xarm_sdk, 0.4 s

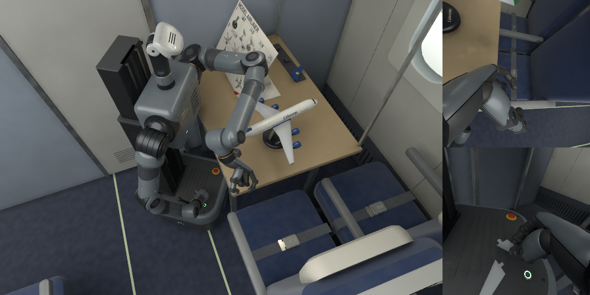R 111 -85 307, -29 32 -90, 46 87 16, 0, tips 18 41 123, 24 54 124, 6 52 124, -14 43 56. L 420 -288 934, 18 -79 -59, -57 -57 59, 24, tips 18 -18 108, 26 -74 109, 6 -44 75, -13 -40 67. Base. Camera 530 -736 1939, -20 51 -84, 96 27 -6
right.set_servo_cartesian([110.8, -84.8, 306.6, 169.8, -23.6, 156.5])
right.set_gripper_position(0)
right.move_thumb(17.7, 40.8, 122.8)
right.move_index(24.2, 54.4, 124.1)
right.move_middle(5.6, 51.8, 124.4)
right.move_ring(-13.6, 42.8, 56.4)
left.set_servo_cartesian([420.0, -288.4, 934.0, 134.9, -33.4, -16.1])
left.set_gripper_position(217)
left.move_thumb(17.7, -18.0, 107.6)
left.move_index(26.4, -73.9, 109.2)
left.move_middle(5.6, -43.9, 74.5)
left.move_ring(-13.1, -40.2, 66.7)
base.move(0.0, 0.0, 0.0)

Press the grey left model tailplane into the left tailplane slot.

right.set_servo_cartesian([111.7, -84.8, 300.7, 169.7, -23.6, 156.5])
right.move_thumb(28.3, 89.8, 86.4)
right.move_index(22.2, 24.4, 105.1)
right.move_middle(5.6, 26.6, 107.1)
right.move_ring(-13.5, 42.8, 56.4)
left.set_servo_cartesian([420.0, -288.3, 933.5, 134.8, -33.4, -16.1])
left.set_gripper_position(219)
left.move_thumb(17.8, -17.4, 107.6)
left.move_index(26.7, -74.0, 109.2)
left.move_middle(5.6, -44.0, 74.4)
left.move_ring(-13.1, -40.2, 66.8)
